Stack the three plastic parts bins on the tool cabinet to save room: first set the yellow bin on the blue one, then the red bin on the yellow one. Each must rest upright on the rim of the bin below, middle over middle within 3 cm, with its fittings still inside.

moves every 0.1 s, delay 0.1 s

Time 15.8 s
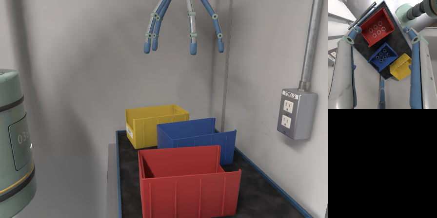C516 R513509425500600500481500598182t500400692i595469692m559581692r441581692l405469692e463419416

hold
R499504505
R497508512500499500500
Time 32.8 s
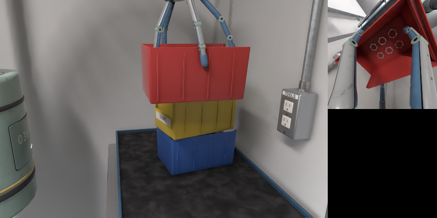C516 R519513422516599503479501598165t500408696i595469692m551570694r449571694l405469692e459418414

R513501556500494500500
R512501556500494500500
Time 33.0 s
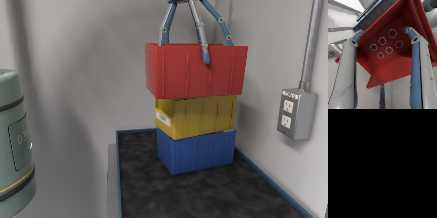C516 R522514434516599503475501597165t500408696i595469692m551570694r449571694l405469692e462421422

R513500554500494499500
R511502550500495499500
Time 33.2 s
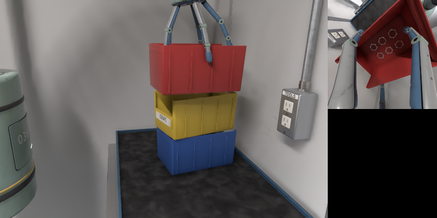C516 R524514446515599503471502596165t500408696i595469692m551570694r449571694l405469692e465425430

R509506544500496499500
R505511528500497499500
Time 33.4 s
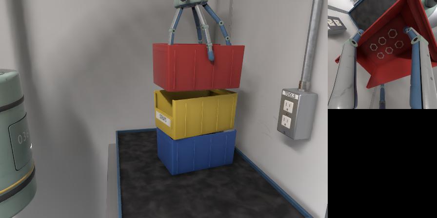C516 R527515456515599503467502595165t500408696i595469692m551570694r449571694l405469692e468430436

R503516514
R501514504
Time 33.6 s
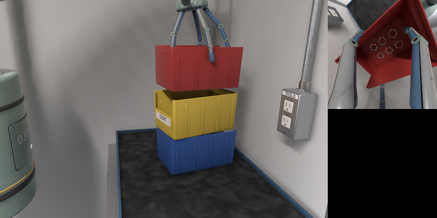C516 R528518462515599503466503594165t500408696i595469692m551570694r449571694l405469692e469433439

R500509500
R499504499
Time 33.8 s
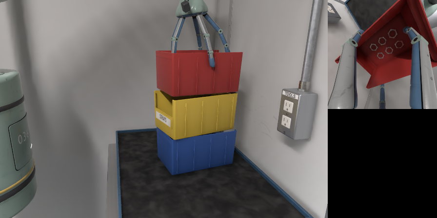C516 R528521463516599503466502594165t500408696i595469692m551570694r449571694l405469692e469434439

hold
hold
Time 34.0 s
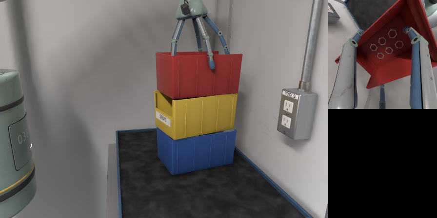C516 R528521462516599504466502594165t500408696i595469692m551570694r448571694l405469692e469434439

Rt500489496m501502501r499502501
Rt500479491m508511497r492511496
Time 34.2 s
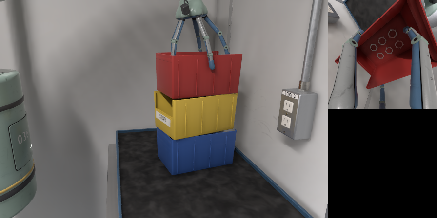C516 R528521462516599504466502594165t500408696i595469692m551570694r448571694l405469692e469434439

Rt500479491m511515494r489515494
R500501500t500480490m511516493r490514494
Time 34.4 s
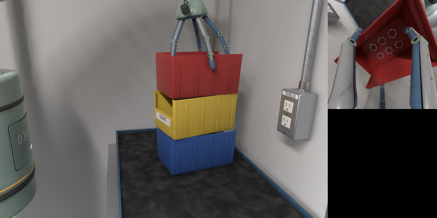C516 R528522462516599504466502594182t500393690i595469692m556577693r444577692l405469692e469434439

R500501500t500485491m509512494r494509496
Rt500486491m506508496r495507497
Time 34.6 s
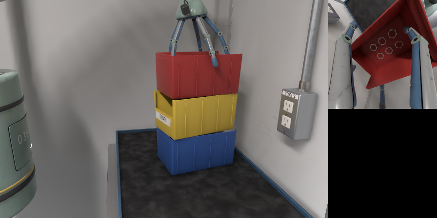C516 R528522462516599503466502594182t500382684i595469692m563587688r437586688l405469692e469434439

Rt500490493r495506497
Rt500495497
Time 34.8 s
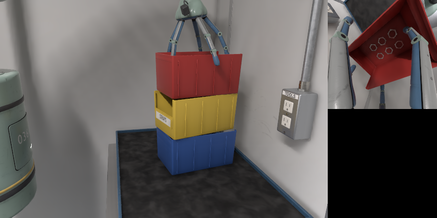C516 R528522462516599503466502594182t500373678i595469692m567592686r434590687l405469692e469434439

Rt500500499
hold
